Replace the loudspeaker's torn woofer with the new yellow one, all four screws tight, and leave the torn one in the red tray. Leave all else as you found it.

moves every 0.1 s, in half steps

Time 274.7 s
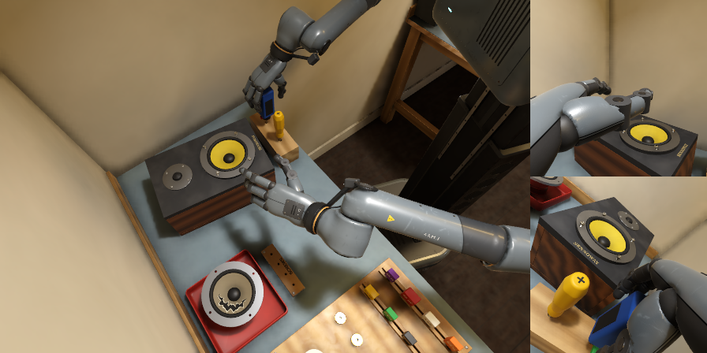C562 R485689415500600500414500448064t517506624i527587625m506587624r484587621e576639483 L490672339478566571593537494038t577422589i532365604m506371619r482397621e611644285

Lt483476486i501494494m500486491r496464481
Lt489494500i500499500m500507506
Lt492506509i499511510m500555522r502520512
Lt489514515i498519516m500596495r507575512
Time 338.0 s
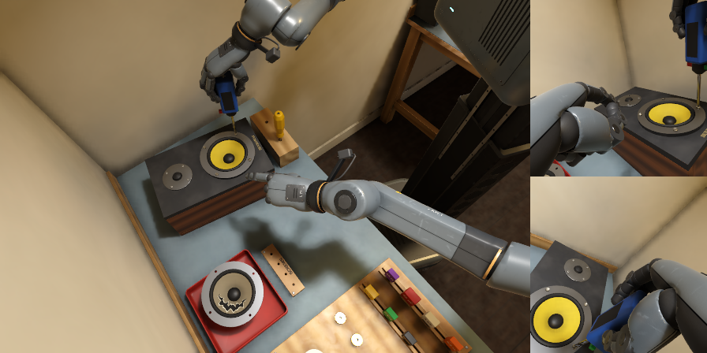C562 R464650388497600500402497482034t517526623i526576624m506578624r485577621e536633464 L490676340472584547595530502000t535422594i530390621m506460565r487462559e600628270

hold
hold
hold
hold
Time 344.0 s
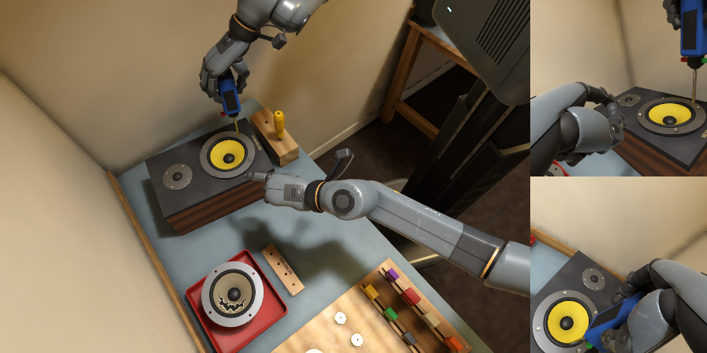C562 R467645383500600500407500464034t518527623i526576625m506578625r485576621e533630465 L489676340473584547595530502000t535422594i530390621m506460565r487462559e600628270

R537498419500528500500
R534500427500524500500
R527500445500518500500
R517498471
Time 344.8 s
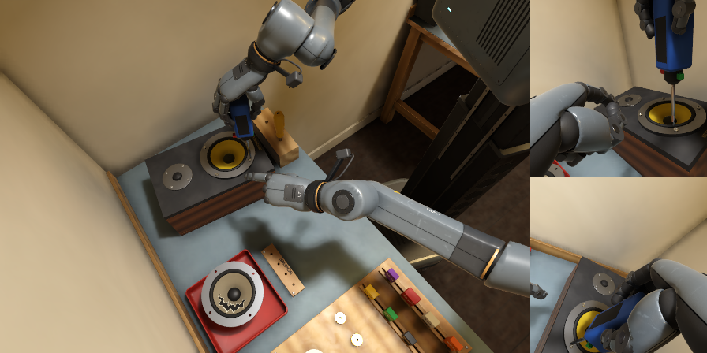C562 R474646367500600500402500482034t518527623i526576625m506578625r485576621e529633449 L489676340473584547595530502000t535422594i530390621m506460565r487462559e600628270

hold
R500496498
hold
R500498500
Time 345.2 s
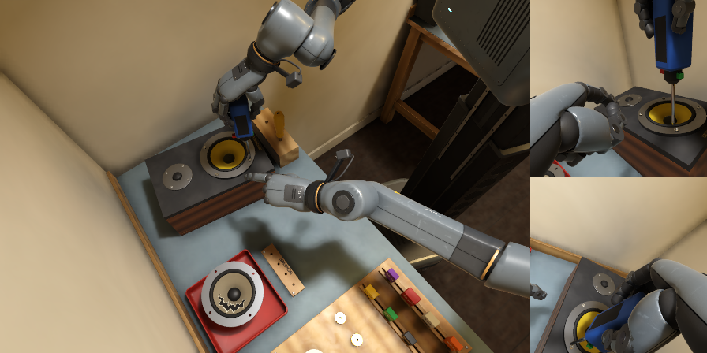C562 R474646366500600500402500482034t517527623i526576624m506579625r485577621e529633449 L489676340473584547595530502000t535422594i530390621m506460565r487462559e600628270

hold
hold
hold
R502498498505502503500
R503502495509502505500
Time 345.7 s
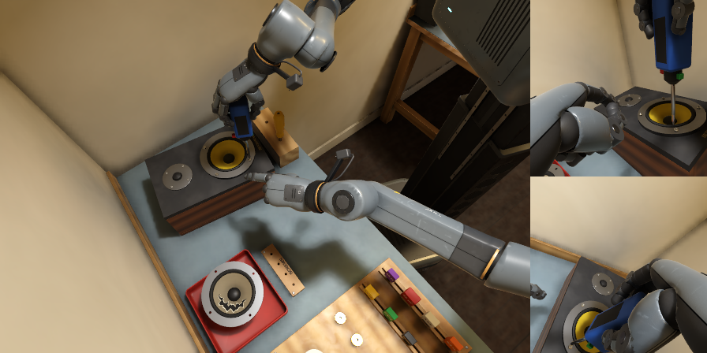C562 R474646366499600502401499483034t517527623i526576624m506579625r485577621e529633449 L489676340473584547595530502000t535422594i530390621m506460565r487462559e600628270

R503504493509500505500
R503506495509500505500
R504508497507500503500
R502508500e496496503
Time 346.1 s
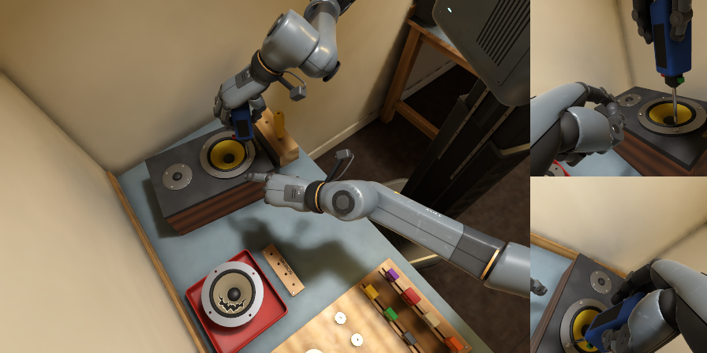C562 R474648365497600507402498483034t517527623i526576624m506579625r485577621e528632447 L489676340473584547595530502000t535422594i530390621m506460565r487462559e600628270

hold
hold
hold
hold
R502498498
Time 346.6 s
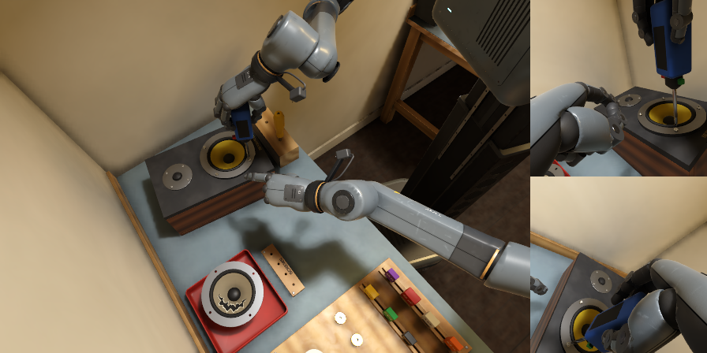C562 R474649365497600507402498483034t517527623i526576624m506579625r485577621e527632447 L489676340473584547595530502000t535422594i530390621m506460565r487462559e600628270

hold
R502502498
R502506500
R502510500
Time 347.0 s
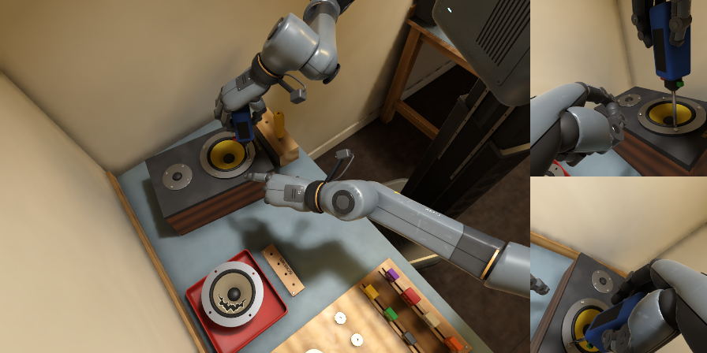C562 R474650365497600507402498482034t517527623i526576624m506579625r485577621e528632447 L489676340473584547595530502000t535422594i530390621m506460565r487462559e600628270

R502512500
R502516500
R502522502
R500524502
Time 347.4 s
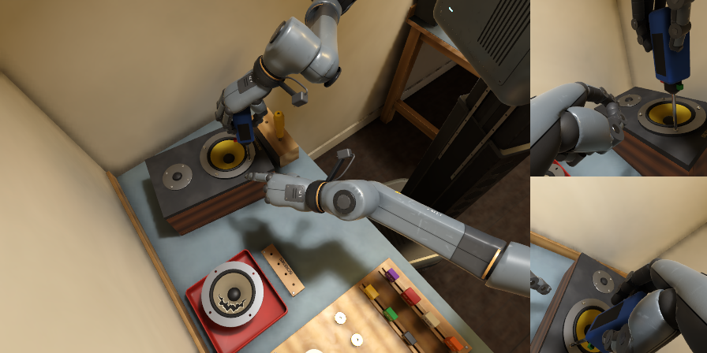C562 R475651364495600507402497482034t516527623i526576624m506579624r485578621e528633447 L489676340472584547595530502000t535422594i530390621m506460565r487462559e600628270

R499524504
Ri499484497r501495499
hold
R497522507
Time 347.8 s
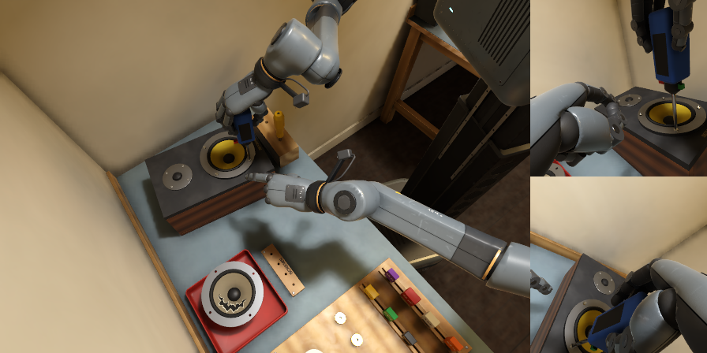C562 R475651364495600507402496481034t510526622i526574624m506579624r484582621e528633447 L489676339472584547595530502000t535422594i530390621m506460565r487462559e600628270

Rt510530490i499487498r501493499
Rt514531490r501493500
hold
Rt516531490
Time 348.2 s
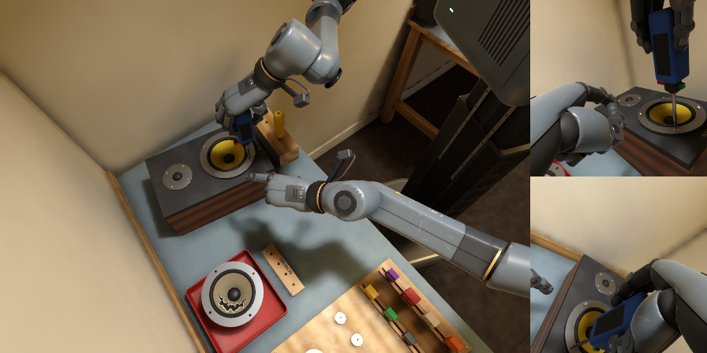C562 R475651364495600507402496480034t508526622i526573624m506580624r484584621e528633448 L489676339472584547595530502000t535422594i530390621m506460565r487462559e600628270

hold
Rt517531489
hold
Rt518532489r500493499
R497514507
R497506507t519532489r500493499
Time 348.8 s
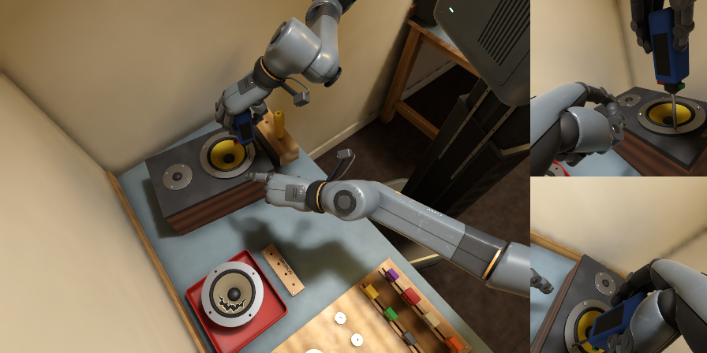C562 R475651364495600507402497479035t510525622i526573624m506580624r484583621e528633448 L489676340472584547595530502000t535422594i530390621m506460565r487462559e600628270

R499500506
R499494506
R499492504500504500500
R501492504500498500500t517532488i498486497m499489498r500494500
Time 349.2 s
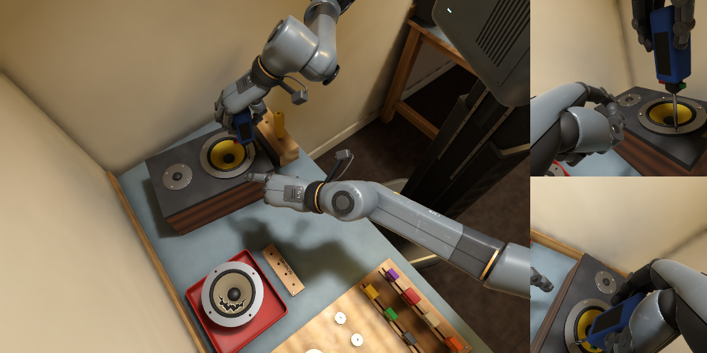C562 R475651364497600507402498479035t513525623i526574625m506579624r484582621e528633448 L489676340473584547595530502000t535422594i530390621m506460565r487462559e600628270

R503490504500492500500
R503488504500488502500
R503488504500486502500m499489497r500494499
R504488501500486502500
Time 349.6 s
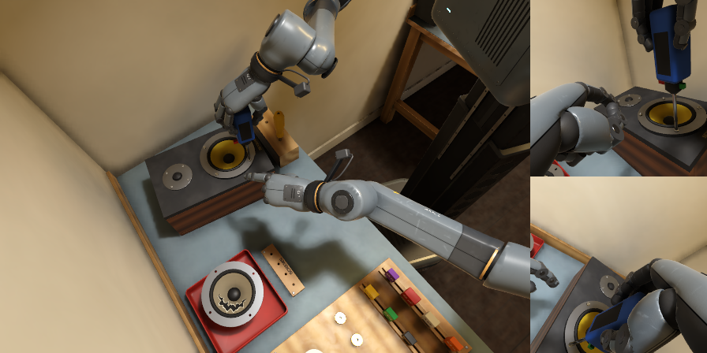C562 R475650365496600507406499467035t519526623i526576625m506579625r485579621e529632452 L489676340473584547595530502000t535422594i530390621m506460565r487462559e600628270

R504488501500488502500t510531488i498483496m499489497r500495499
R504488499500490502500 L504498499
R504488497500496502500t507530488m499490497r500496500
R506488497498500502500
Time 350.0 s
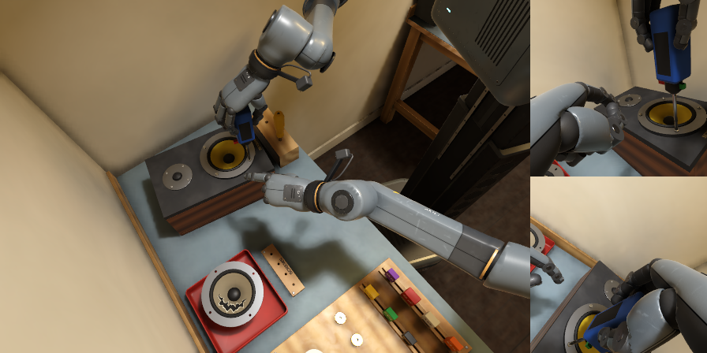C562 R475650366495600507409499458034t522527623i526576625m506578625r485577621e529631454 L489676340473584547595530502000t535422594i530390621m506460565r487462559e600628269

Rt505530488m499490497r500496500
hold
Rt504530488m499490497
R504490499500500500500
R504490499500496500500
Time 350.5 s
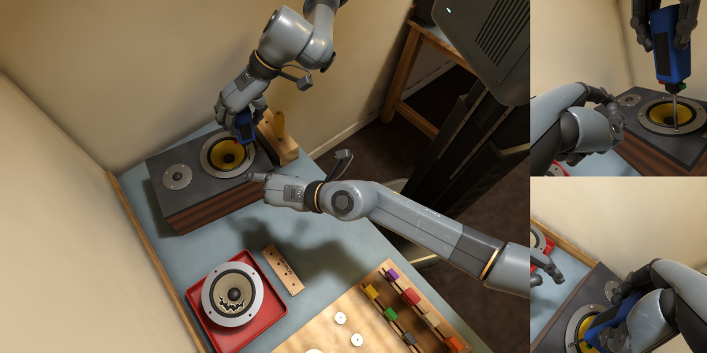C562 R475650365495600507410499457034t522527623i526576625m506578625r485576621e529631454 L489676340473584547595530502000t535422594i530390621m506460565r487462559e600628269

R504490501500492502500t503530489r500496499
R504490501498492502500
R504490501498492500500t501529489
R504498501500492500500
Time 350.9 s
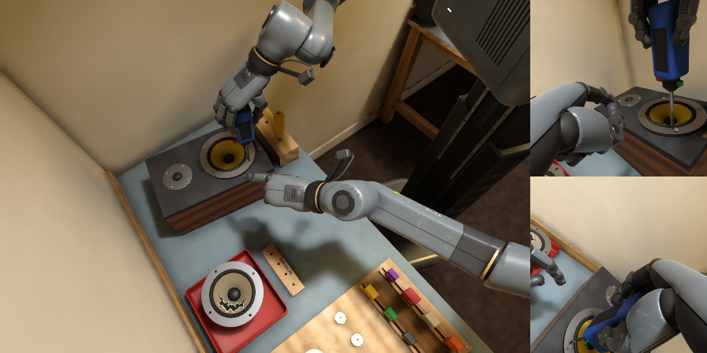C562 R475649365494600505413498451034t523527623i526577625m506578625r485575621e529630456 L489676340473584547595530502000t535422594i530390621m506460565r487462559e600628269

R502502502
Rt499529489r500497500e497494505
hold
hold
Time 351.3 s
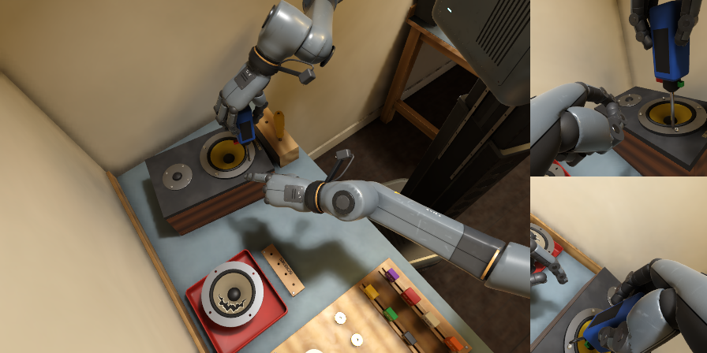C562 R475649365494600505414497450034t522527623i526576625m506578625r485575621e529630457 L489676340473584547595530502000t535422594i530390621m506460565r487462559e600628269

Rt499529489
hold
hold
R500498502
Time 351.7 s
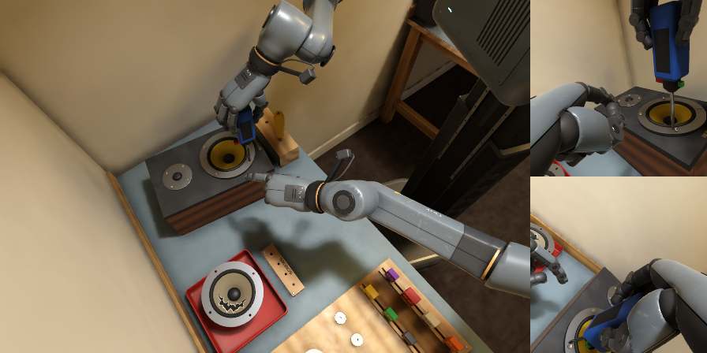C562 R475649365494600505414497450034t521527623i526576625m506578625r485576621e529630457 L489676340473584547595530502000t535422594i530390621m506460565r487462559e600628270

Rt499529489
hold
hold
R502488500500504500500
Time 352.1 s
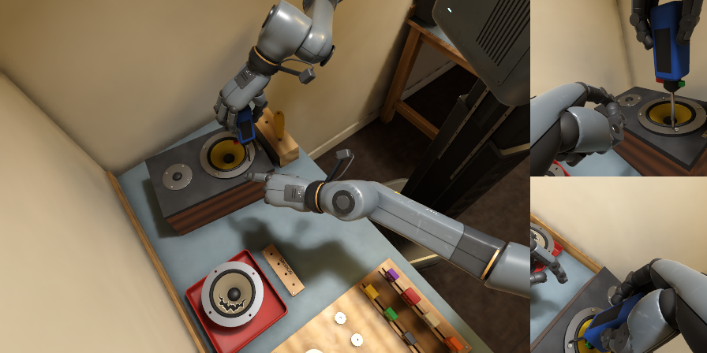C562 R475649366494600505414498450034t519527623i526576625m506579625r485577621e529630457 L489676340473584547595530502000t535422594i530390621m506460565r487462559e600628269

R502480500500508500500
R502478498500508500500
R500478498502508500500t499529489
hold
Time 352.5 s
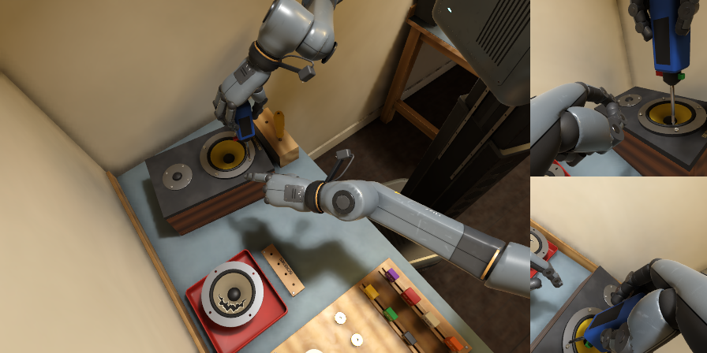C562 R475646366495600506411498455034t519527623i526576625m506579625r485577621e527629455 L489676340473584547595530502000t535422594i530390621m506460565r487462559e600628269

R502494500500502500500
R502498502 L500500502
hold
hold
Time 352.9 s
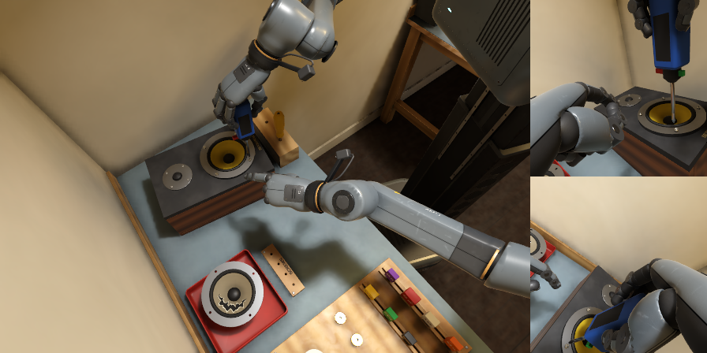C562 R475645366495600506410498456034t517527623i526576625m506579625r485578621e527629454 L489676340473584547595530502000t535422594i530390621m506460565r487462559e600628270

R503494508
R506488521
R508488547500498500500
R512490573500496500500
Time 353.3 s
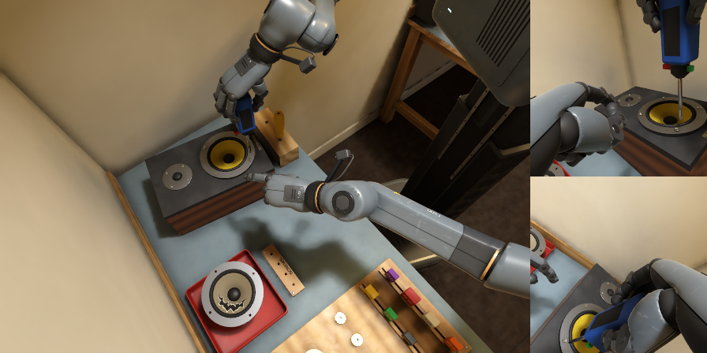C562 R476644371495600506411498455034t517527623i526576625m506579625r485578621e529629459 L489676339473584547595530502000t535422594i530390621m506460565r487462559e600628270

R515494589500494500500
R518502596500494500500
R518518592500494500500
R516532584
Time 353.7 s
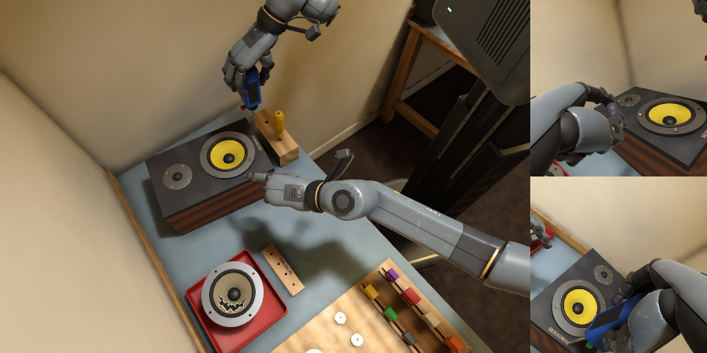C562 R480645391495600505413498451034t517527623i526576625m506579625r485578621e541628477 L489676340473584547595530502000t535422594i530390621m506460565r487462559e600628270

R513548579502496500500
R513558575502494502500
R513564575
R514562571500498500500
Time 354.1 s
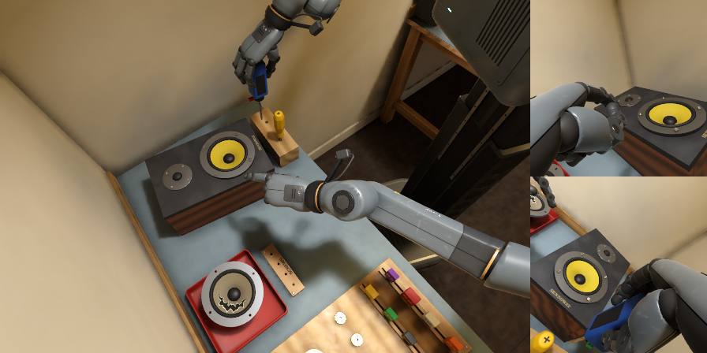C562 R483658408494600506414498448034t517527623i526576625m506579625r485578621e558625490 L489676340473584547595530502000t535422594i530390621m506460565r487462559e600628270

R512558557500498500500
R508548537502498500500
R503532518502498500500
R501518504
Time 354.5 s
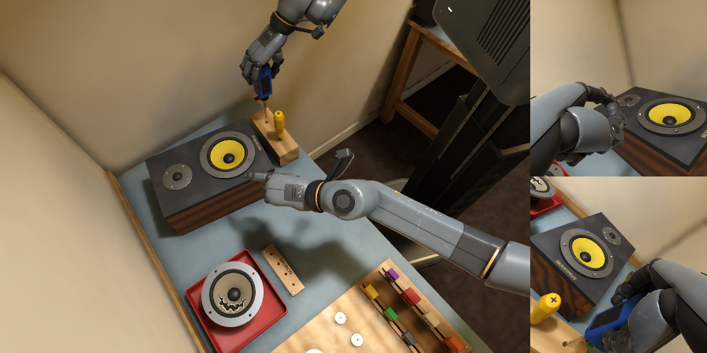C562 R484668417494600506415498447034t517527623i526575625m506579625r485578621e568623494 L489676340473584547595530502000t535422594i530390621m506460565r487462559e600628270

hold
hold
hold
hold
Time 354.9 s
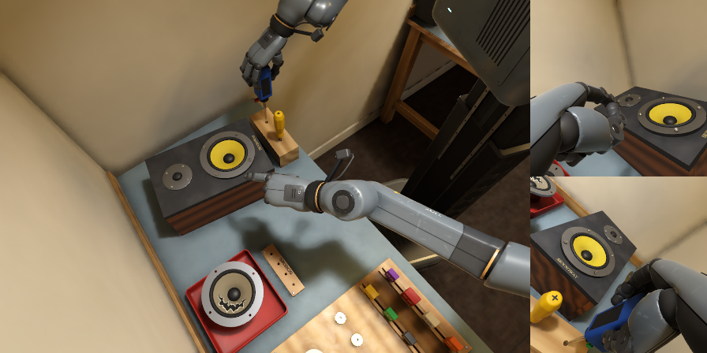C562 R484669417494600506415498447034t517527623i526575625m506579625r485578621e568624494 L489676340473584547595530502000t535422594i530390621m506460565r487462559e600628270

hold
hold
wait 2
R500502498
R500510498
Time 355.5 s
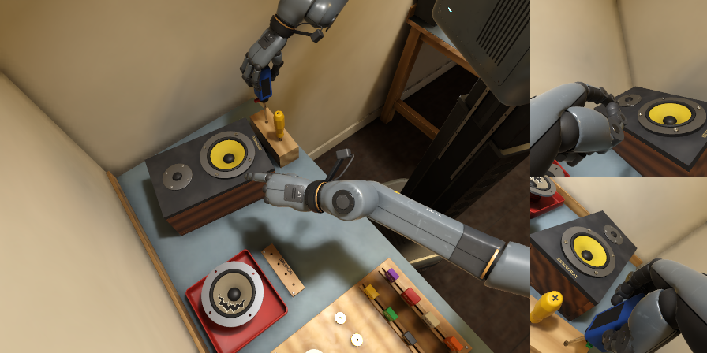C562 R484670417494600506415498447034t517527623i526575625m506579625r485578621e568624494 L489676340473584547595530502000t535422594i530390621m506460565r487462559e600628270

R500522498
R500532498
R502544500
R502550500
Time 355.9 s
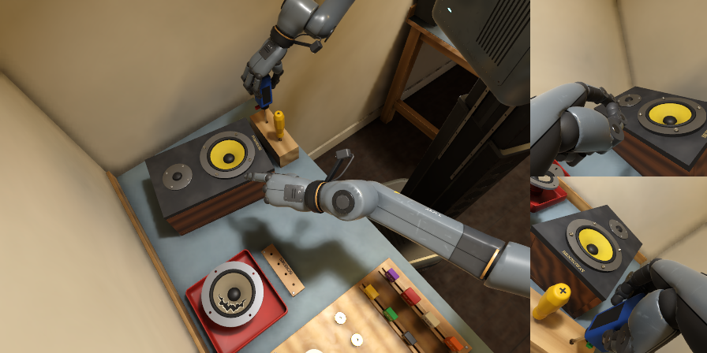C562 R484677416494600506415498447034t517527623i526575625m506579625r485578621e569627492 L489676340473584547595530502000t535422594i530390621m506460565r487462559e600628270

R502550500
R500546502
R502530500
R502516500t501523492i499488497m500492498r501496499
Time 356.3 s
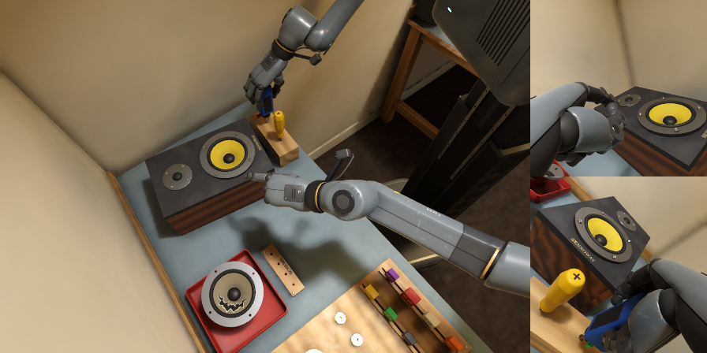C562 R484687416494600506415498447034t517527623i526575625m506579625r485578621e571631490 L489676340473584547595530502000t535422594i530390621m506460565r487462559e600628270

Rt500508498i500496499m500497499r500498500
R500500500t500499500i500501500m500501500r500501500
Rt500499500i500501500m500501500r500501500
Rt500499500i500502500m500502500r500502500
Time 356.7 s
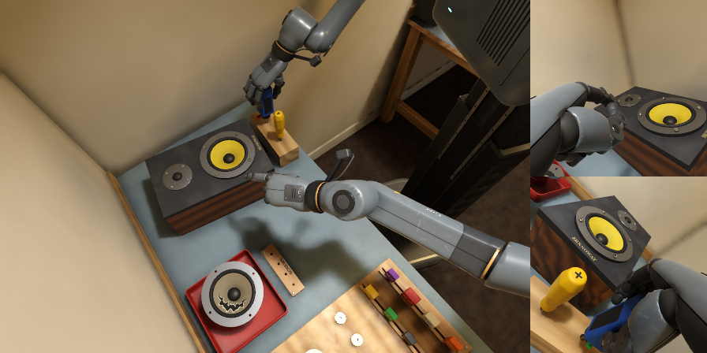C562 R484688416494600506415498447039t517524624i526577625m506580625r485580621e571631489 L489676340473584547595530502000t535422594i530390621m506460565r487462559e600628270

Rt500499500i500502500m500502500r500503500
Rt500493500i501505500m500506500r500505500
Rt500484500i501510500m500510500r499510500
Rt500483500i501510500m500511500r499510500
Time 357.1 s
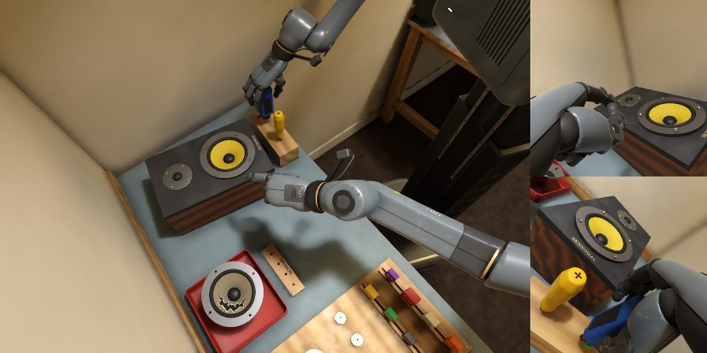C562 R484688416494600506415498447055t517515624i527585625m506588625r484587622e571631489 L489676340473584547595530502000t535422594i530390621m506460565r487462559e600628270

Rt500488500i501506500m500506500r499506500
Ri500501500m500501500r500500499
Ri500499500m500497500r500497500
Rm500495500
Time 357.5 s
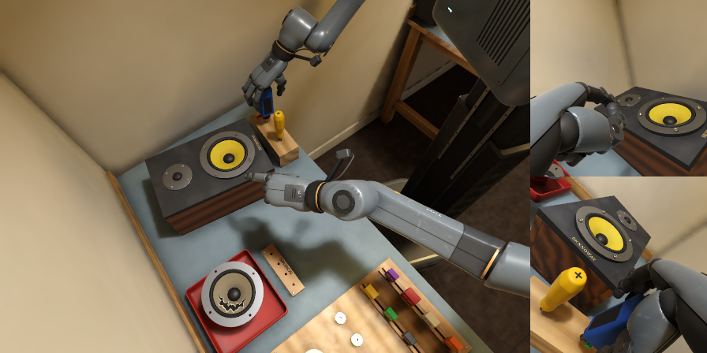C562 R484688416494600506415498447066t517506624i527588625m506590625r484589621e571631489 L489676340473584547595530502000t535422594i530390621m506460565r487462559e600628270

hold
Rr500499500
hold
hold
R500488500t500494500i500505500m500506500r499506500 L504494497
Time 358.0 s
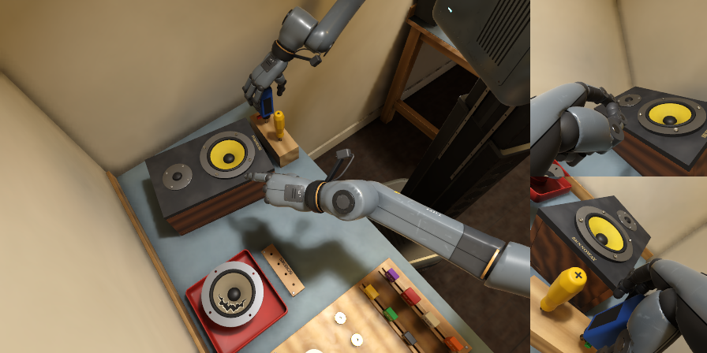C562 R484688416494600506415498447065t517506624i527588625m506587625r484587621e571631489 L489676340473584547595530502000t535422594i530390621m506460565r487462559e600628270

R500474500t500489500i501511500m500511500r499511500 L510488496
R500456500t500489500m500511500r499511500 L515478495
R502438500e487472518 L521468494
R502428502i500502500 L525462492
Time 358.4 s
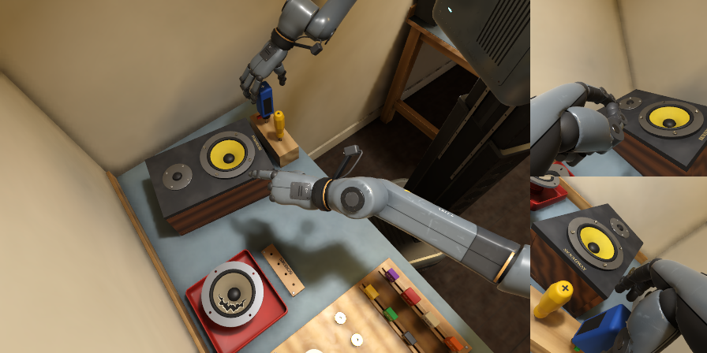C562 R484677416494600506415498447087t517495624i528598625m506598625r483599621e569627492 L493670338473584547595530502000t535422594i530390621m506460565r487462559e602625267

R507426503 L527460491500502500500
R512432508 L527462491
R516440513 L523464492
R516456513 L517474495
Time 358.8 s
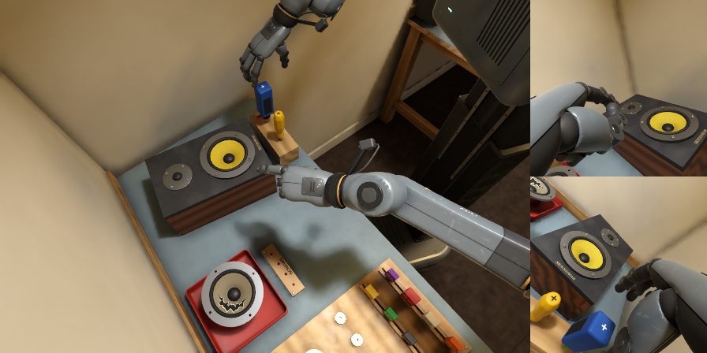C562 R487663418494600506415498447088t517494624i528599625m506599625r483599621e569620497 L498662336473584547595530501000t535422594i530390621m506460565r487462559e606618262

R512472510 L512484498
R505488503 L504492499
L500498498
hold
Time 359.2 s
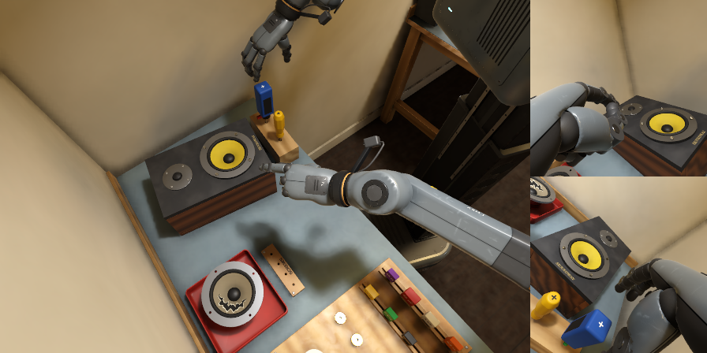C562 R488660419494600506415498447088t517494624i528599625m506599625r483599621e570618498 L499661336473584547595530501000t535422594i530390621m506460565r487462559e607616261

R500500500
hold
hold
hold
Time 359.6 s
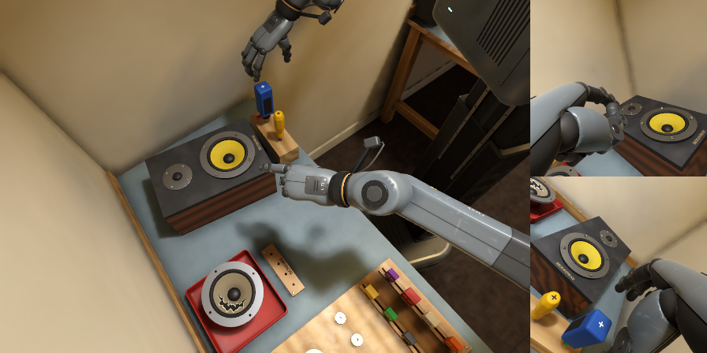C562 R488660419494600506415498447088t517494624i528599625m506599625r483599621e570618498 L499661336473584547595530501000t535422594i530390621m506460565r487462559e608616261

hold
hold
hold
hold
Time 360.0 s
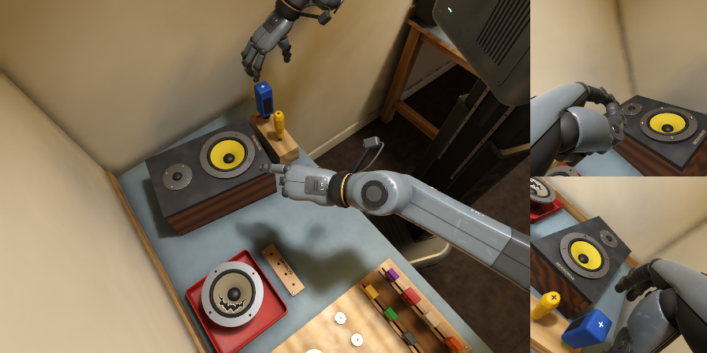C562 R488660419494600506415498447088t517494624i528599625m506599625r483599621e570618498 L499661336473584547595530501000t535422594i530390621m506460565r487462559e608616261

hold
hold
hold
hold
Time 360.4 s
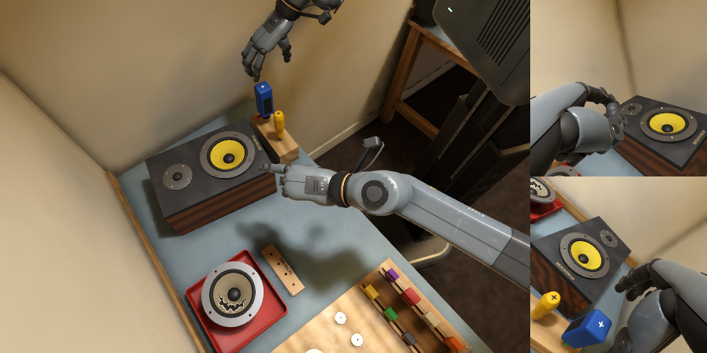C562 R488660419494600506415498447088t517494624i528599625m506599625r483599621e570618498 L499661336473584547595530501000t535422594i530390621m506460565r487462559e607616261

done
